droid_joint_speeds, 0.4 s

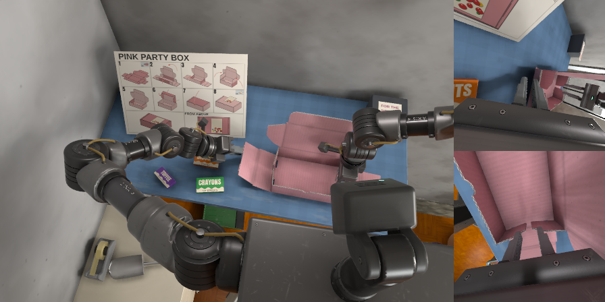R joints 91 9 -116 104 -64 -5 -84, 451 -76 68, 0 1 -100, 100 -5 0, 31. L joints 65 62 -100 106 -18 6 -49, 494 248 64, 30 -70 -64, -3 -68 73, 11. Torso joints 791. Base. Camera -80 164 1194, 45 10 -89, 16 -99 -3

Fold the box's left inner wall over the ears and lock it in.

[0.00, 0.00, 0.00, 0.00, 0.00, 0.00, 0.00, 0.67, -0.05, -0.01, 0.05, 0.26, 0.10, -0.37, 0.07, 0.36, 0.000, 0.000, 0.000, 0.000]
